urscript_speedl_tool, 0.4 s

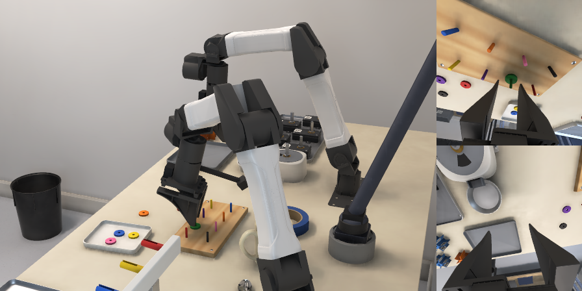R 28 590 1558, -5 100 0, -38 -2 -92, 75. L -58 673 1228, -23 97 5, -20 0 -98, 40. Camera 712, 0 37 93, 100 1 0

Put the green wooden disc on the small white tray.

speedl(in_tool([0.000, 0.000, 0.000, 0.00, 0.00, 0.00]), a=5) # right
rq_move(0) # right
speedl(in_tool([0.012, 0.007, 0.027, 0.00, 0.00, 0.00]), a=5) # left
rq_move(119) # left
